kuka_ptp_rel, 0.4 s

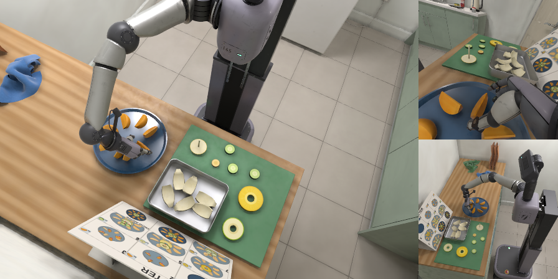R joints 94 30 43 53 -16 -76 -69, 493 -158 60, -55 -1 -83, 21 96 -15, 49, tips 12 -3 104, 13 81 105, 5 37 62, -9 34 55. Torso joints 828. Base. Camera 800 160 1016, -42 -11 -90, -44 89 10

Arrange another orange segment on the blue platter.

PTP_REL {A1 -4.07, A2 -2.25, A3 0.25, A4 -5.28, A5 0.84, A6 -1.33, A7 -1.70}
GRIP(49.2)
